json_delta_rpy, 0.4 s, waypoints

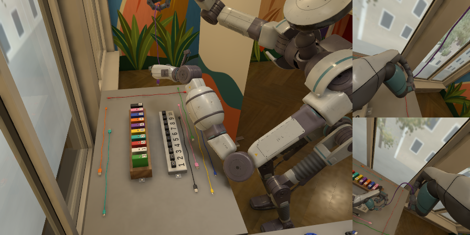R 693 -349 505, 1 0 -100, 100 1 1, 0, tips 22 47 134, 28 67 137, 9 55 79. L 708 -299 223, 0 -90 -43, -100 1 0, 0, tips 25 -49 134, 29 -65 136, 9 -56 79. Base. Camera 811 942 880, -12 -78 -61, -99 15 0

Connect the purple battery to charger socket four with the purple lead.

{"right": {"position": {"x": 0.3, "y": 0.0, "z": 0.2}, "rotation": {"roll": -0.1, "pitch": 0.1, "yaw": -0.1}, "thumb": {"thumb_x": 5.9, "thumb_y": 24.4, "thumb_z": -15.6}, "index": {"index_x": 5.3, "index_y": -23.1, "index_z": -17.0}, "middle": {"middle_x": 0.0, "middle_y": 0.0, "middle_z": -0.1}}, "left": {"position": {"x": 0.3, "y": -1.8, "z": -1.5}, "rotation": {"roll": -0.4, "pitch": -0.1, "yaw": 0.3}, "thumb": {"thumb_x": 1.2, "thumb_y": -10.8, "thumb_z": -6.1}, "index": {"index_x": 0.9, "index_y": 9.7, "index_z": -6.0}, "middle": {"middle_x": 0.0, "middle_y": -0.1, "middle_z": 0.0}}, "base": {"forward": -0.1, "left": -0.1, "turn_left": 0.0}}
